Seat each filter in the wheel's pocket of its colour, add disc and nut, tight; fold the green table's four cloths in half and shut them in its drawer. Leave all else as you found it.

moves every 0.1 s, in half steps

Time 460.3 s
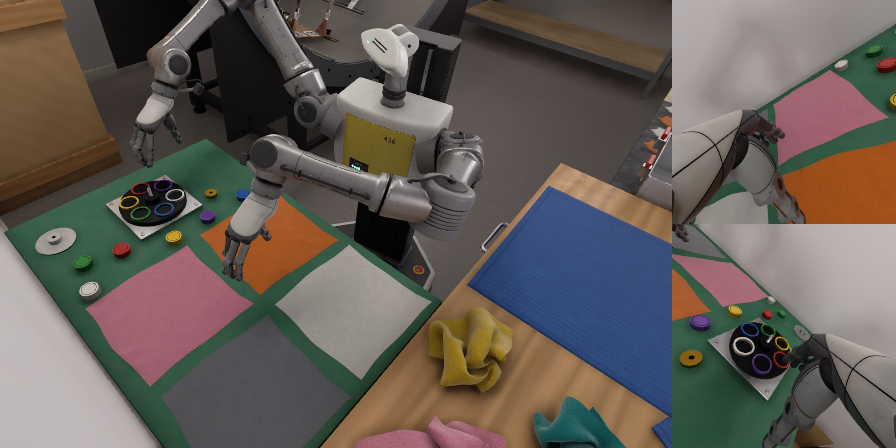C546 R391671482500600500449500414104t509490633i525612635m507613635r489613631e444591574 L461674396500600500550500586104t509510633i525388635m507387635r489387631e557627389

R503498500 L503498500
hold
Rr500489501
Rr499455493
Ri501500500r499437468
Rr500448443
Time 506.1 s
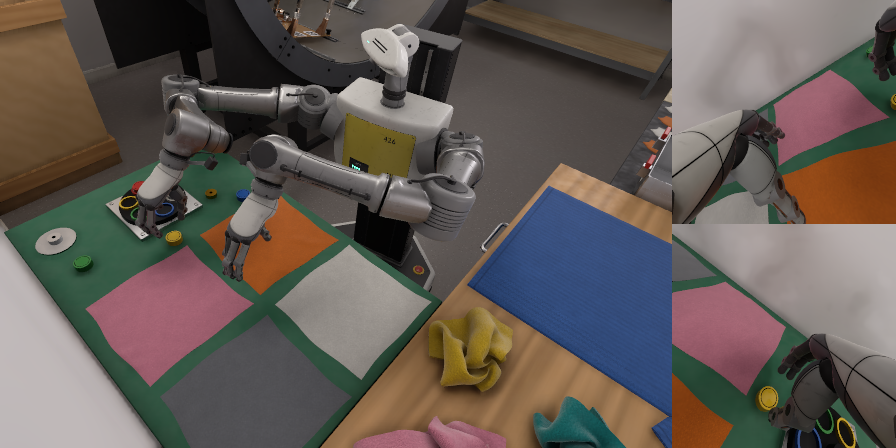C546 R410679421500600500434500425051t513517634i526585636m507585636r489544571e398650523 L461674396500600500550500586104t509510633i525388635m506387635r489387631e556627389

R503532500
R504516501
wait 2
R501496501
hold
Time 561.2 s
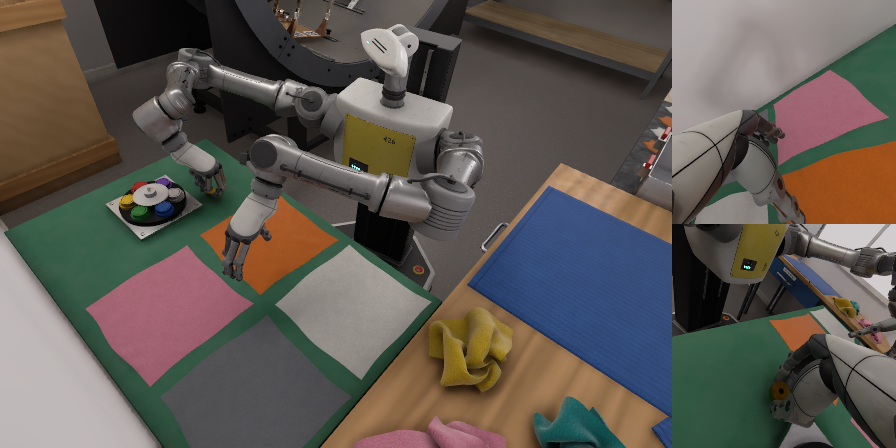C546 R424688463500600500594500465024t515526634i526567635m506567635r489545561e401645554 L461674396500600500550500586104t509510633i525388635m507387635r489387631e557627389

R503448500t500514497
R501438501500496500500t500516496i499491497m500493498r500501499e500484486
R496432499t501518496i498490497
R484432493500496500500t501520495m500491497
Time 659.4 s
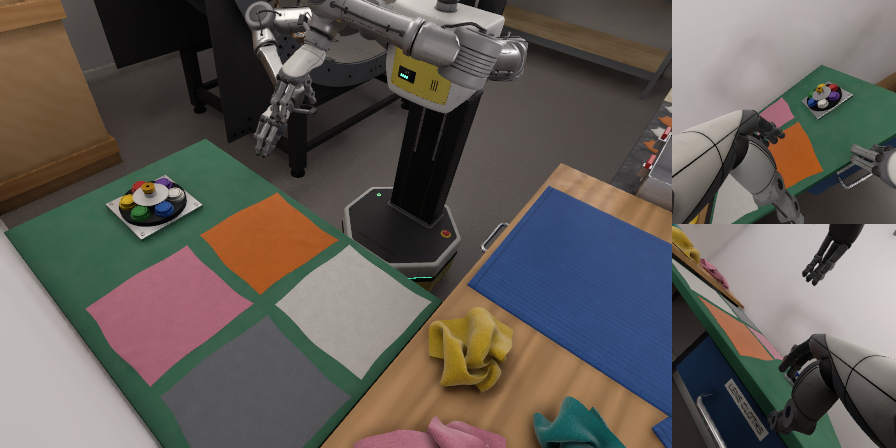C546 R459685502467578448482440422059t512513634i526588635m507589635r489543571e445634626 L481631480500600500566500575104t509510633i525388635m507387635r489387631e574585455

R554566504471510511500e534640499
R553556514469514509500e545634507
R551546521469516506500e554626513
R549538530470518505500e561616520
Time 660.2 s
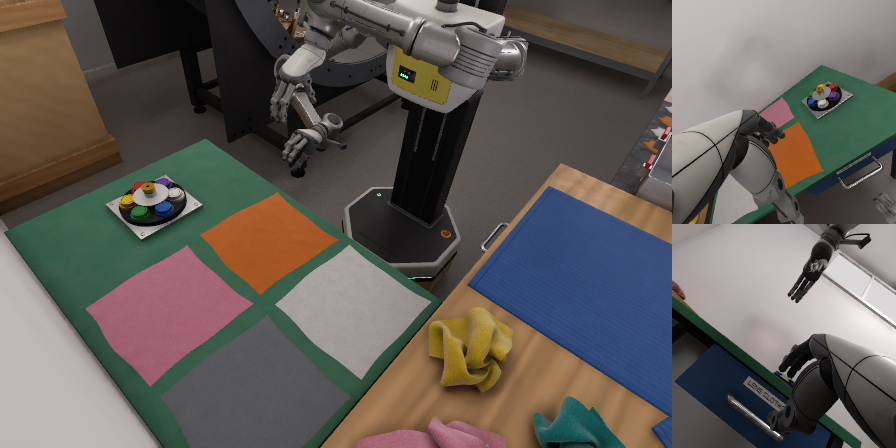C546 R477700513447551432474414456059t512513634i526588635m507589635r489543571e467680633 L481631480500600500566500575104t509510633i525388635m507387635r489387631e574585455

R531512535483516503500e557554521
R525508532486514503500e547542517
R520504525489510503500e539532512
R516504518492508503500e527524509
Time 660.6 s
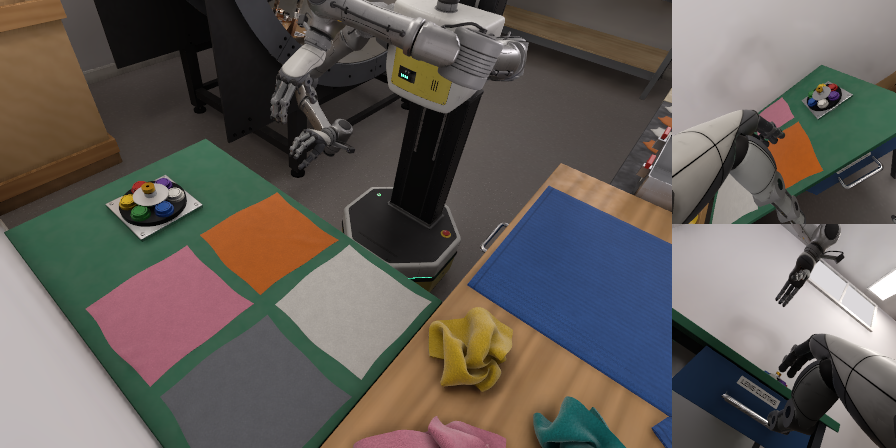C546 R481702518441544432472410466059t512513634i526588635m507589635r489543571e478689637 L481631480500600500566500575104t509510633i525388635m507387635r489387631e574585455

R509502511e518514504
R506500506497502500500e507504501
hold
hold
hold
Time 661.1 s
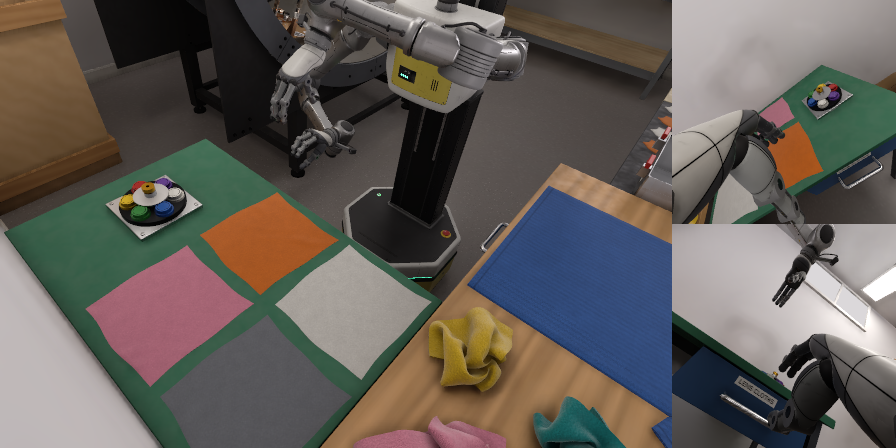C546 R482702520440542432471409469059t512513634i526588635m507589635r489543571e480691638 L481631480500600500566500575104t509510633i525388635m507387635r489387631e574585455

hold
R494502492t500501500i500499500m500499500
R487508482t500504500i500498500
R474518470t501511499i500495500m500495499r500500498
R464526457t500503500i500497500m500497500r500500501
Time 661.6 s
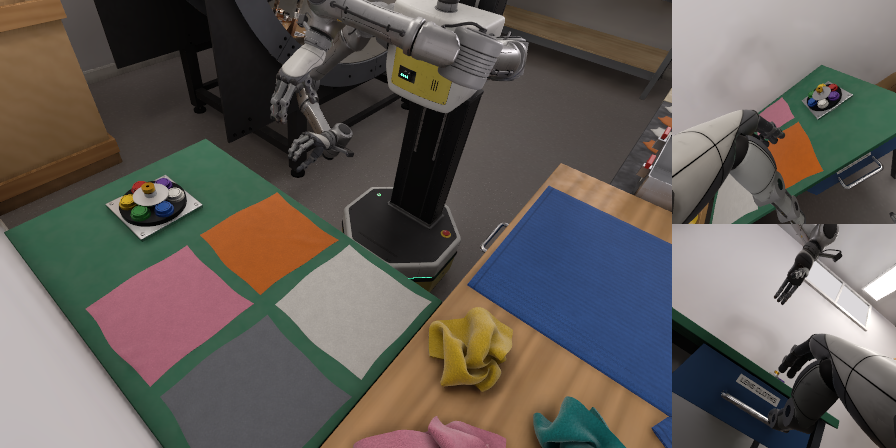C546 R479704516440542432471409469053t513518633i526586635m507587635r489543571e479691636 L481631480500600500566500575104t509510633i525388635m507387635r489387631e574585455

R458528452t500501500m500499500r500500501
R458528452t500505500i500496500m500497500r500500499e488502455
R458528452t500500501i500498500m500497500r500501500e486500454
R459528453t500503500i500498500r500500499e489500454
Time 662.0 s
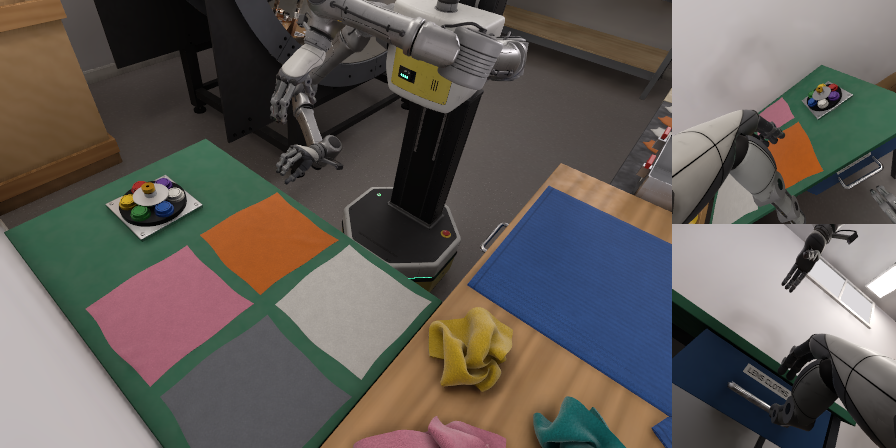C546 R471710507440542432472409469045t514522634i526583635m507584635r489543570e477692627 L481631480500600500566500575104t509510633i525388635m507387635r489387631e574585455

R471522464t500511498i499494499m500494499r500500498
R481512476t500500501i500498500m500498500r500500501
R493504490t500504500i500498500m500498500r500500501
Rt499494501i500502501m500502501r500500502
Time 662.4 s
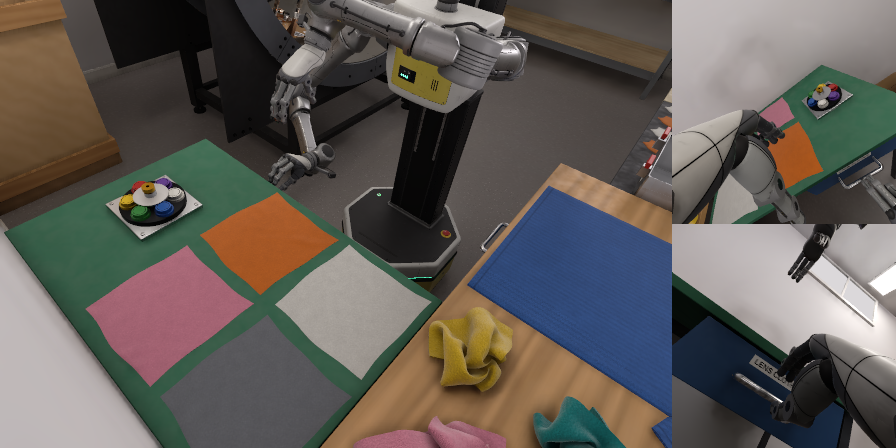C546 R465714500440542432472409469038t514525634i525579635m507579635r489544571e476692622 L481631480500600500566500575104t509510633i525388635m507387635r489387631e574585455

hold
Ri500501500
hold
Rt500499500
R501498499t500501500i500499500m500499500
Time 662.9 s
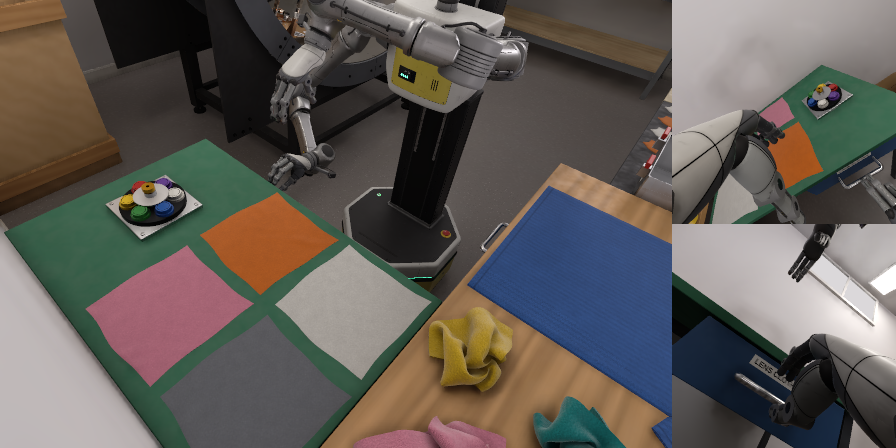C546 R465714500440542432471409469043t514521634i525580635m507581635r489544571e476692622 L481631480500600500566500575104t509510633i525388635m506387635r489387631e574585455

R500500497
R496502493t500502500m500498500
R490506488t500503500
R487510482t501507499i500497500m500497499r500500498
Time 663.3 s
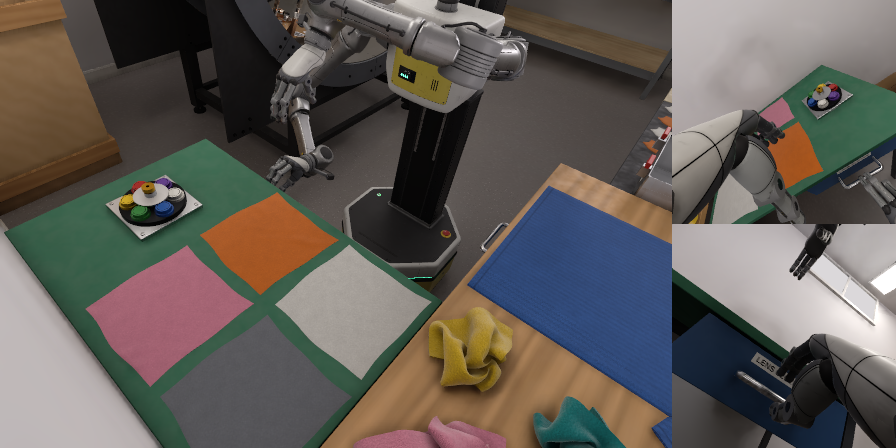C546 R463715498440542432472409469039t514524634i525579635m507579635r489544571e476692620 L481631480500600500566500575104t509510633i525388635m507387635r489387631e574585455

R484512479t500501500m500498500r500499500
R484510482t500504500i500498500m500498500r500500499
R488506486t500499500m500500501r500500501
R493504490t500502500i500499500m500499500
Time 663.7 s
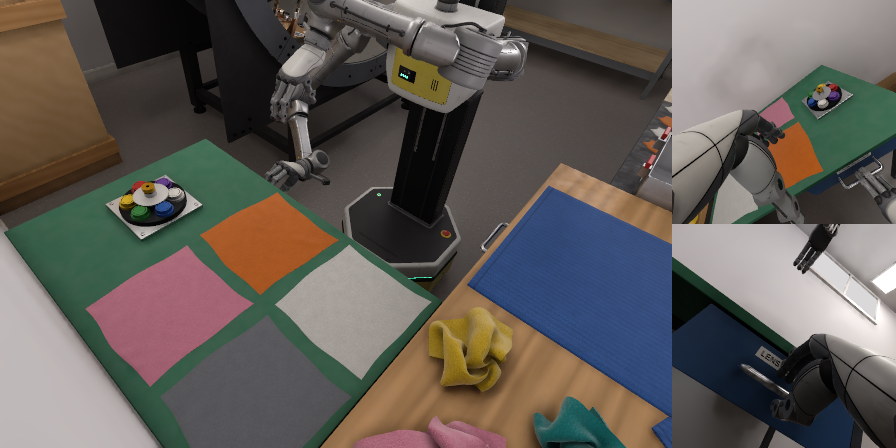C546 R460718495440542432472409469033t515527634i525577635m507577635r489543571e476693617 L481631480500600500566500575104t509510633i525388635m507387635r489387631e574585455

Rt500498500
hold
hold
Rt501503500i500497500m500497500
Rt501504500i500496500m500495500
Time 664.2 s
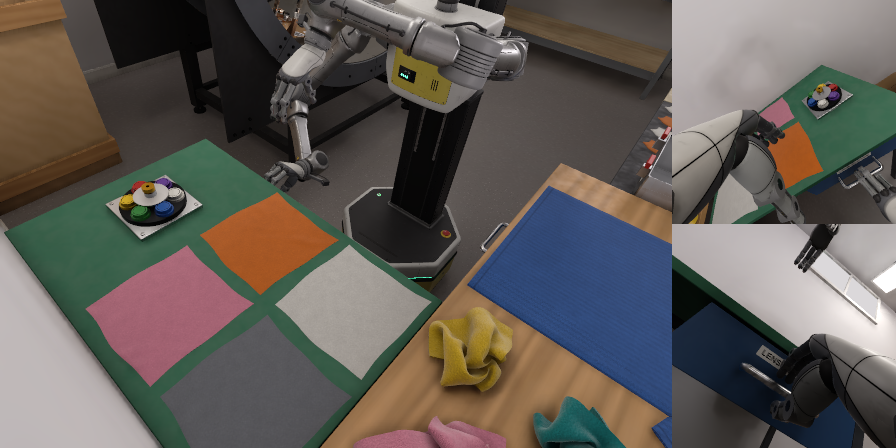C546 R459718494440542432471409469033t515526634i525575635m507576635r489543571e476693616 L481631480500600500566500575104t509510633i525388635m507387635r489387631e574585455

Rt501504500i500496500
Rt501504500i500496500m500495500
Ri500496500m500495500
Rt500503500i500496500m500495500
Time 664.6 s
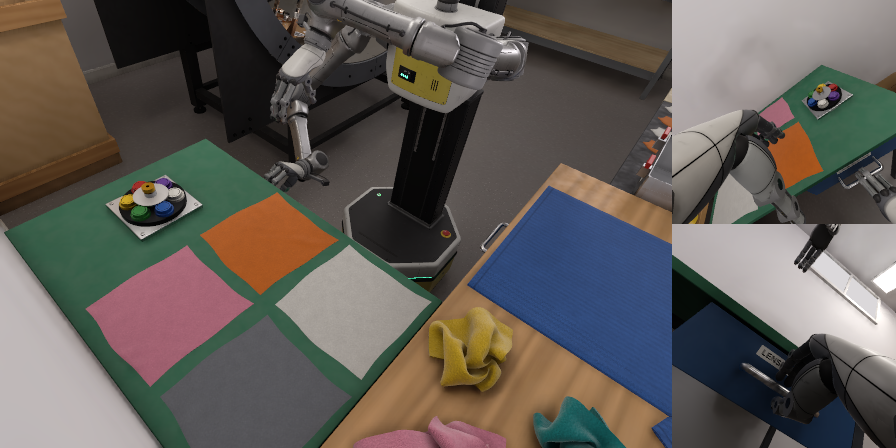C546 R459718495440542432471409469021t515532634i525570635m507569635r489543571e476693616 L481631480500600500566500575104t509510633i525388635m507387635r489387631e574585455

Rt500503500i500496500m500495500
Rt501503500i500496500m500495500
Rt501504500i500496500m500495500
Ri500495500m500495500
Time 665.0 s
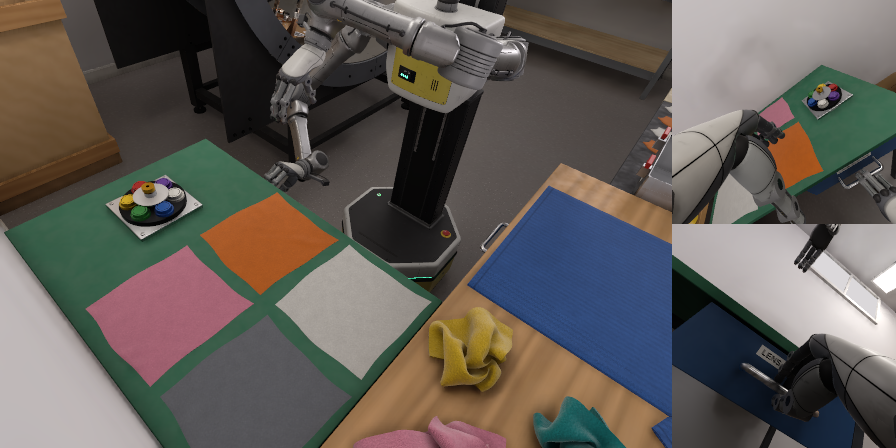C546 R459718495440542432471409469014t516534634i525565635m507563635r489543571e476693616 L481631480500600500566500575104t509510633i525388635m507387635r489387631e574585455

Rt500501500i500495500m500495500
Rt500499500i500495500m500495500
Ri500495500m500500499
Ri500495500
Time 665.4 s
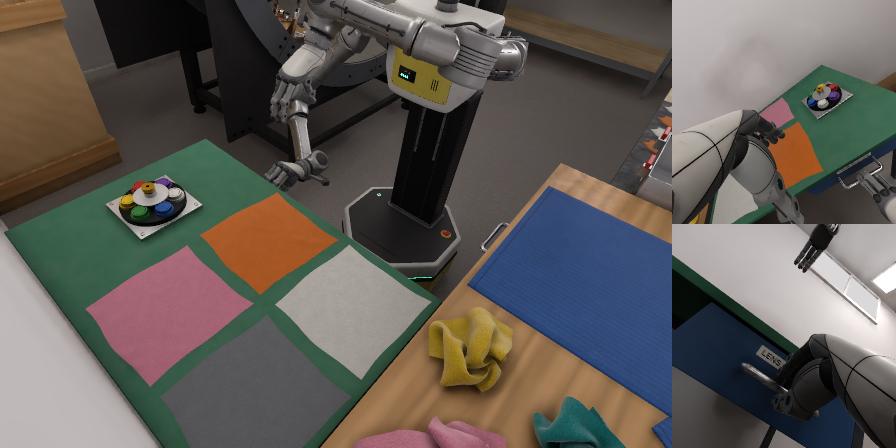C546 R459718495440542432472409469009t516534634i525560636m507559636r489543571e476693616 L481631480500600500566500575104t509510633i525388635m507387635r489387631e574585455

Rt501508498i499497498m500495498
Rt502519494i498492496m499489496r500500497
Rt503529489i497487494m499485493
Rt503529488i497486494m498485492r500500497
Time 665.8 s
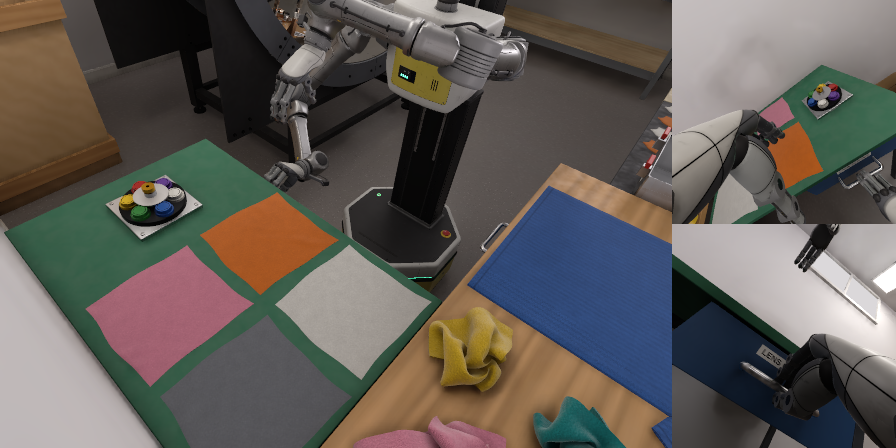C546 R459718494440542432471409469004t516538634i526558635m507558635r489543569e476693616 L481631480500600500566500575104t509510633i525388635m507387635r489387631e574585455

Rt503529488i497486494m498484492r500500497
Rt503528488i496486494r500500497
Rt502528488m502485492r500500497
Rt502528488r500501497
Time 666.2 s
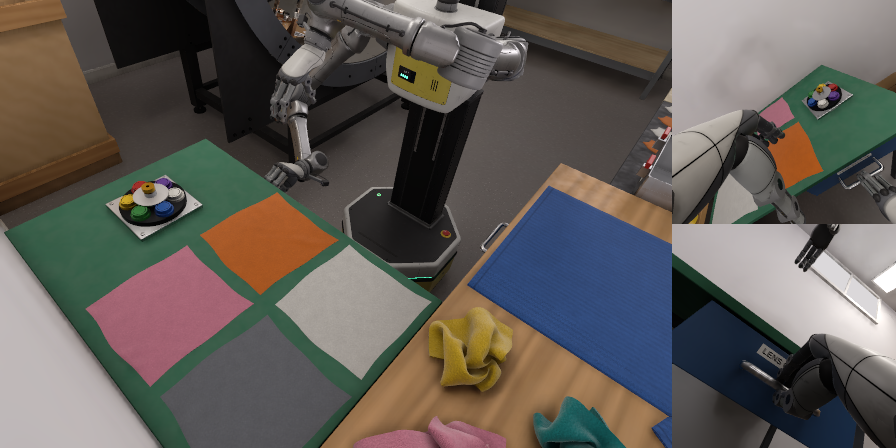C546 R459719494440543432471410468001t517539633i524556635m507556635r489543565e476693616 L481631480500600500566500575104t509510633i525388635m507387635r489387631e574585455

Rt502527488r500501497
Rt502527488r500501497
Rt501527488
R507492504t501527489r500501498
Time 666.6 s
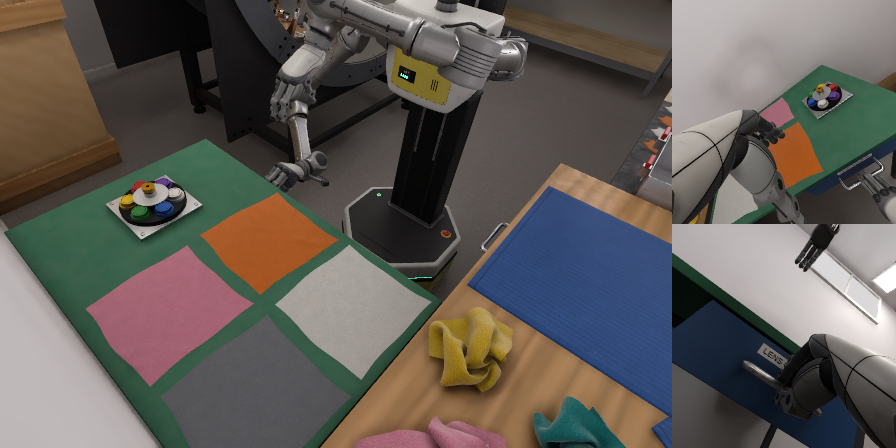C546 R459719494440543432472410468000t517540633i523556634m506555635r489545562e476693616 L481631480500600500566500575104t509510633i525388635m507387635r489387631e574585455

R509492508t501526489
R512492511t501527489i499488495r500502499
R513492512t500527489
R515492514t500527489
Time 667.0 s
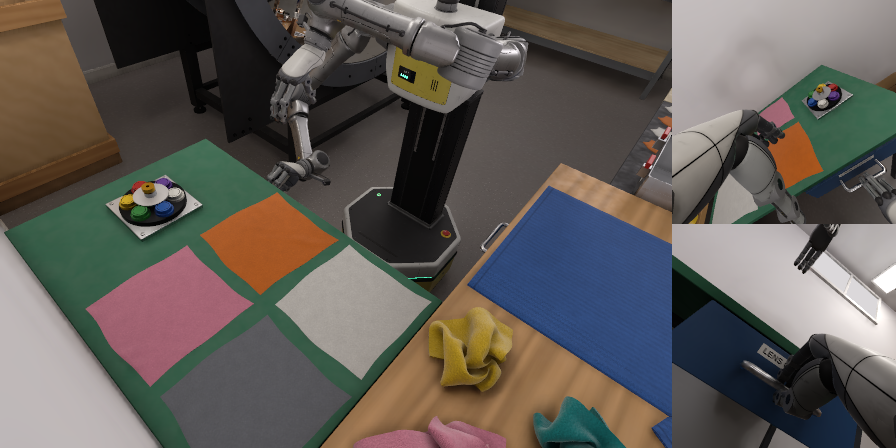C546 R460719496440543432471410468000t517539633i524556634m506555635r489546560e476693618 L481631480500600500566500575104t509510633i525388635m507387635r489387631e574585455

R515492514t500527489i498489495
R515492514t500527489
R515492514t499527488
R515492514t499527488
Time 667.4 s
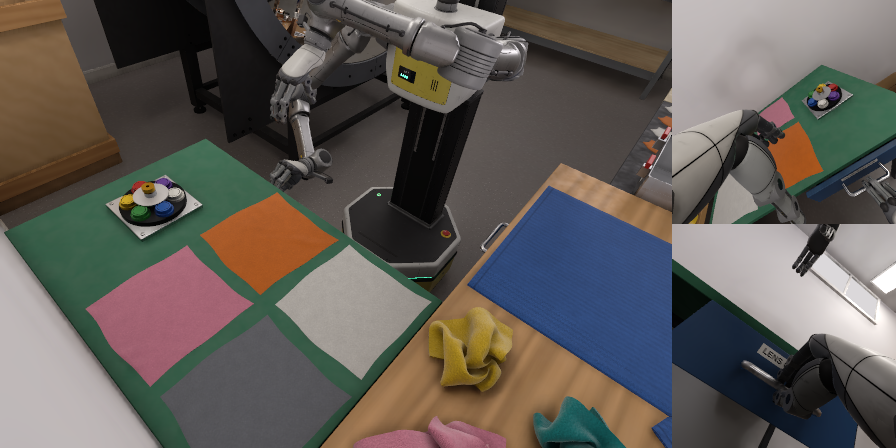C546 R463719498440543432471410468000t517539633i524556634m506555635r489547560e477693620 L481631480500600500566500575104t509510633i525388635m507387635r489387631e574585455

R513492512t499527488
R512492508t499527488
Rt498527488m500487491
Rt498527488
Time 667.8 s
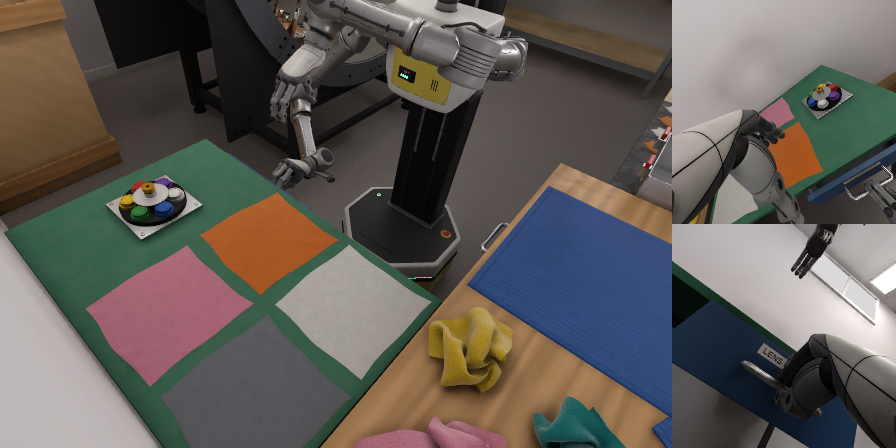C546 R464719500440543432471410468000t517539633i524555634m505554634r489547560e478693621 L481631480500600500566500575104t509510633i525388635m507387635r489387631e574585455

Rt498527488i499490495
Rt498527489i499490496
Rt497527488i499491496
R506492506t497526488e494496497
R510492510t497526488i498492496
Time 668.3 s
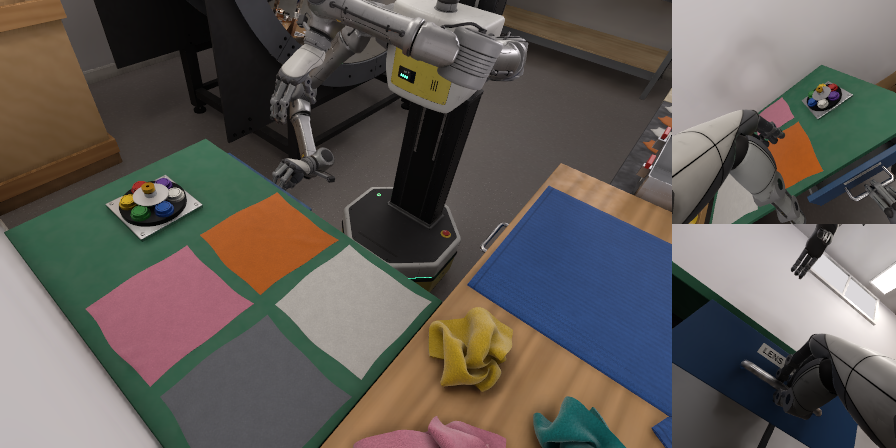C546 R464719500440543432471410468000t517540633i526555634m505554634r489547560e477693621 L481631480500600500566500575104t509510633i525388635m506387635r489387631e574585455

R517492517t497526489
R526492525t496526489i497492497
R533492534t496526489
R541492541t496526489
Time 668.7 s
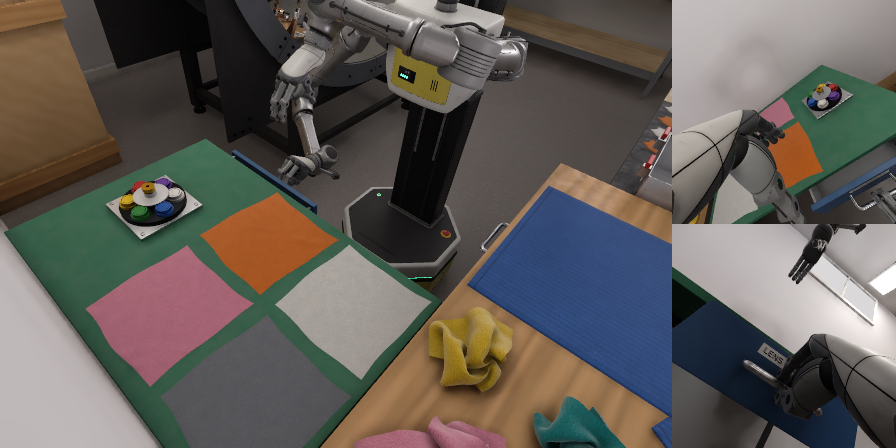C546 R469719505440543432471410468000t517540633i524555634m504554634r489547560e478694625 L481631480500600500566500575104t509510633i525388635m507387635r489387631e574585455

R542492546t496526489i498491496m501487492
R544492547t496526489
R544494547t495526488e511502529
R545494546t495526488i499492496e511500529
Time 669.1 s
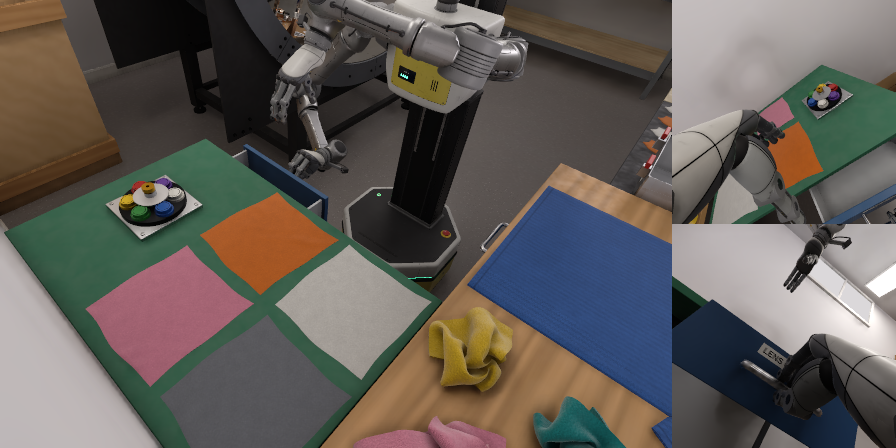C546 R477719515440543432472409468000t517540633i524555634m505553634r489547560e481694632 L481631480500600500566500575104t509510633i525388635m507387635r489387631e574585455

R545494546t495526489e514500529
R544494544t495526489i498493497
R545494546t494526489
R542494546t494526488
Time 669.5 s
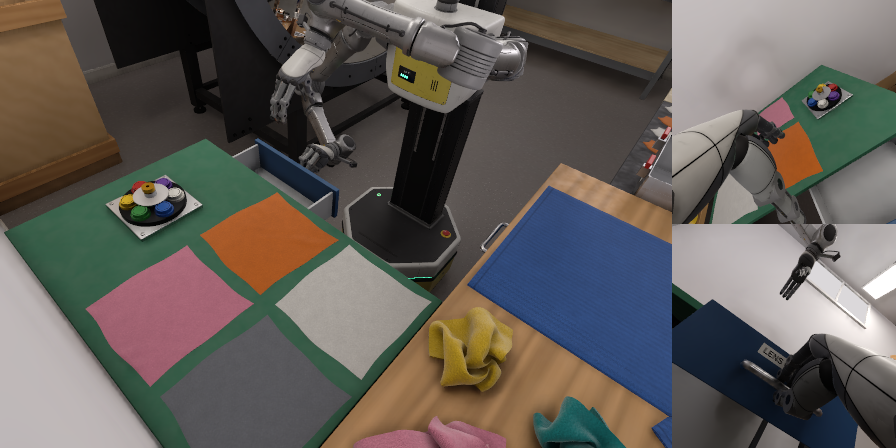C546 R485719523440543432472409468000t517540633i524555634m505553633r489547560e485694638 L481631480500600500566500575104t509510633i525388635m507387635r489387631e574585455

R541494544t494526489
R536494537t494526489
R529494530t493526489
R520496522t493526488i499493497
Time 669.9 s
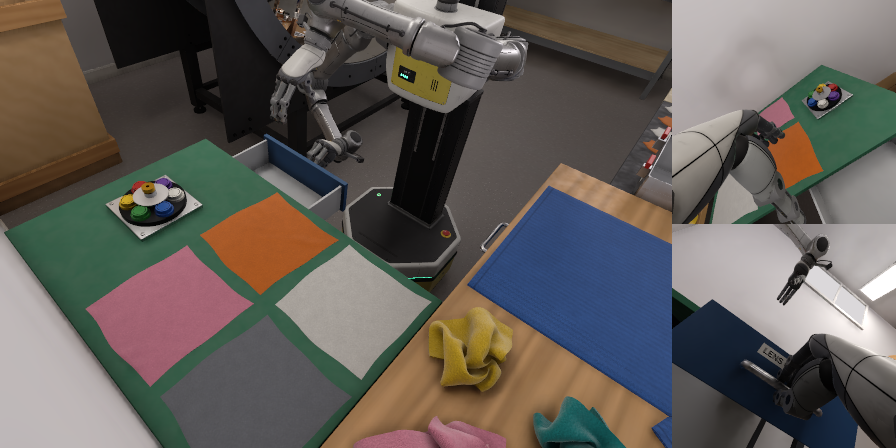C546 R491719530440542432472409468000t517540633i524555634m505553633r489547560e488695644 L481631480500600500566500575104t509510633i525388635m507387635r489387631e574585455

R513494512t493526488
R507494507t493526488
Rt492526488
Rt492526488i499494497
Rt492526489
R506494503t492526489
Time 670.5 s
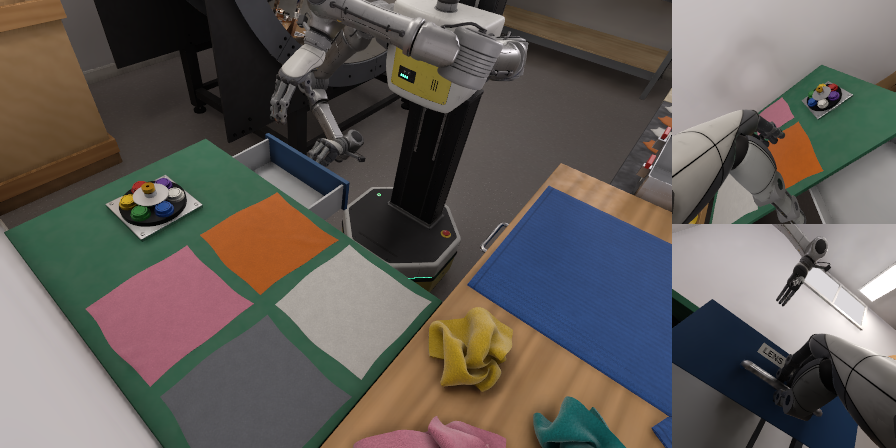C546 R493719532440542432472409469000t517540632i525554634m505553633r489547560e489695645 L481631480500600500566500575104t509510633i525388635m507387635r489387631e574585455

R509494505t492526489i498494498
R512494511t491526488
R517494517t491526489
R520494519t491526488e503498508
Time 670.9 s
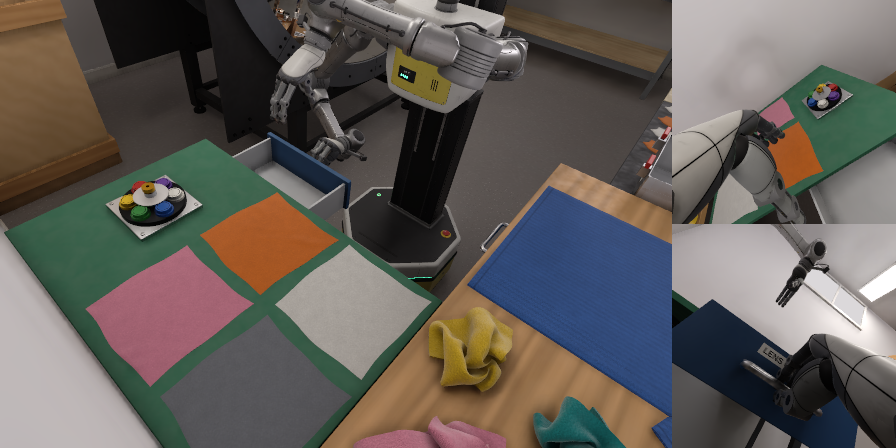C546 R495719534440542432472409469000t517540632i525555634m505553633r489547560e489695646 L481631480500600500566500575104t509510633i525388635m507387635r489387631e574585455

R520494522t491526488e503498508
R520494522t491526488e505498510
R522494521t491526488
R520494519t491526488
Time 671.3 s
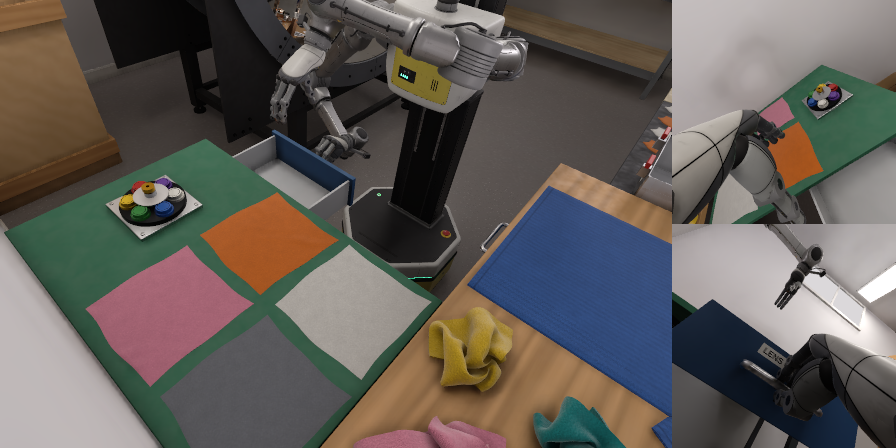C546 R498719537440542432472409469000t517540632i525554634m505553633r489547560e490694649 L481631480500600500566500575104t509510633i525388635m507387635r489387631e574585455

R516494515t491526488
R510494510t491526489
Rt491526489
Rt491526488
Rt491526488
Rt491526489
R504494504t491526489
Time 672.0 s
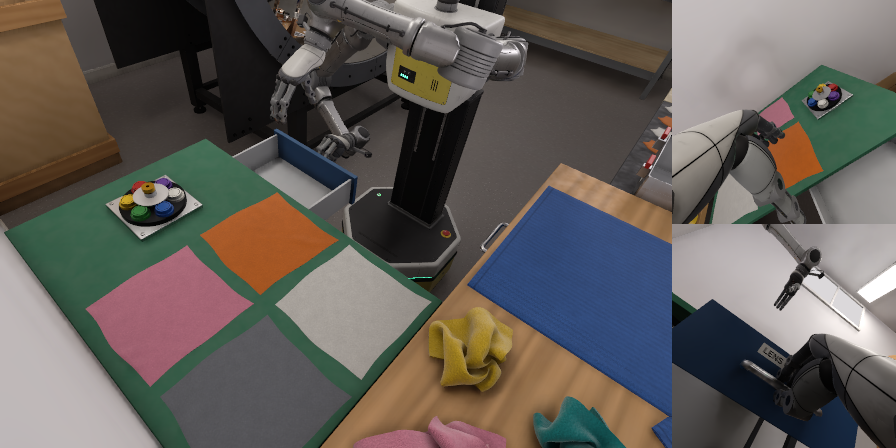C546 R499719539440542432472409469000t517540632i525554634m505553633r489547560e491694650 L481631480500600500566500575104t509510633i525388635m507387635r489387631e574585455

R507494507t491526489
R513494512t491526489
R519494518t491526489
R520494522t491526489i499495498
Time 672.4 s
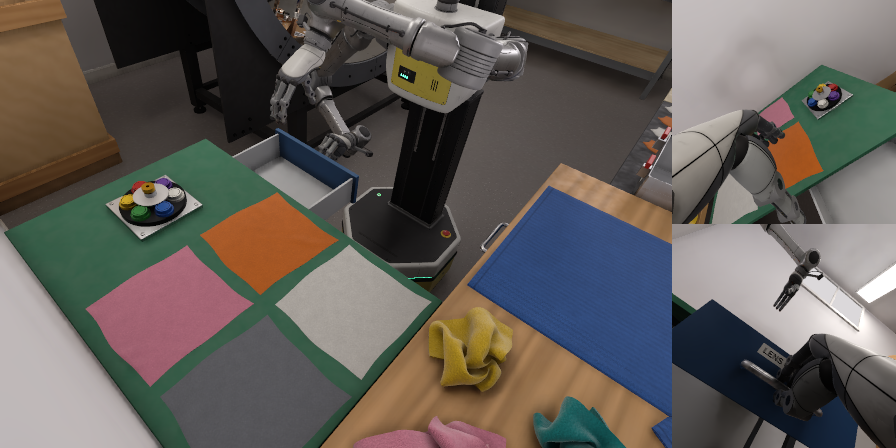C546 R501719541440542432472409469000t517540632i525554634m505553633r489547560e492694651 L481631480500600500566500575104t509510633i525388635m507387635r489387631e574585455

R522494523t491526489
R520494519t491526489
R516496515t491526489
R510496510t491526488
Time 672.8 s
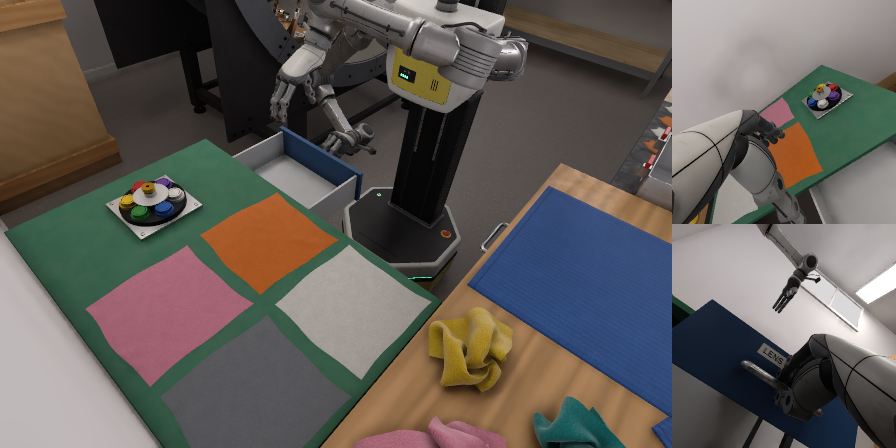C546 R504719544440542432472409469000t517539632i525554634m505553633r489547560e494694653 L481631480500600500566500575104t509510633i525388635m507387635r489387631e574585455

Rt491526489m500488492
Rt491526489
Rt491526489
Rt491526489m499491494
